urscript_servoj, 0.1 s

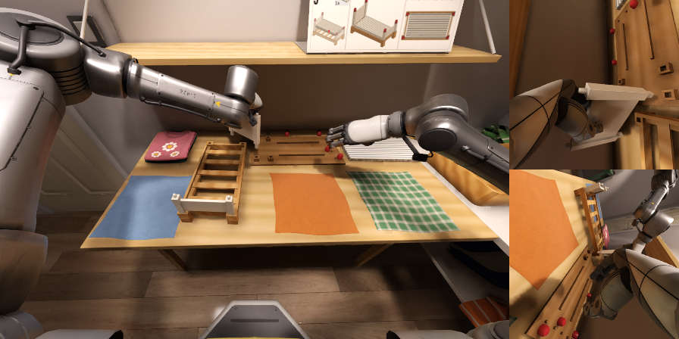R joints 28 75 -15 129 85 -54 -52, 601 -294 931, 66 1 -75, -1 100 0, 49, tips 13 18 134, 25 84 135, 7 84 135, -11 84 131. L joints 104 42 -102 105 48 -61 46, 742 43 948, 42 46 -78, -72 69 2, 2, tips 16 -36 134, 25 -55 136, 5 -55 135, -11 -54 131. Torso joints 575. Base. Head 0 45. Camera 137 -2 1275, 70 0 -71, 0 -100 0
servoj([0.4943, 1.3068, -0.2563, 2.2551, 1.4906, -0.9394, -0.9065]) # right
rq_move(134) # right
set_thumb([0.013, 0.018, 0.134]) # right
set_index([0.025, 0.084, 0.135]) # right
set_middle([0.007, 0.084, 0.135]) # right
set_ring([-0.011, 0.084, 0.131]) # right
servoj([1.8165, 0.7374, -1.7735, 1.8262, 0.8373, -1.0698, 0.8109]) # left
rq_move(250) # left
set_thumb([0.016, -0.036, 0.134]) # left
set_index([0.025, -0.055, 0.136]) # left
set_middle([0.005, -0.055, 0.135]) # left
set_ring([-0.011, -0.054, 0.131]) # left
set_torso([0.575])
set_base([0.000, 0.000, 0.0000])
set_head([0.0014, 0.7857])

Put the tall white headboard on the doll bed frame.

rq_move(135) # right
set_index([0.025, 0.083, 0.135]) # right
set_middle([0.007, 0.083, 0.135]) # right
servoj([1.8224, 0.7227, -1.7746, 1.8181, 0.8616, -1.1802, 0.8957]) # left
rq_move(255) # left
set_thumb([0.018, -0.071, 0.118]) # left
set_index([0.019, -0.032, 0.125]) # left
set_middle([0.005, -0.045, 0.130]) # left
set_ring([-0.012, -0.050, 0.130]) # left
set_base([0.000, 0.000, 0.0003])
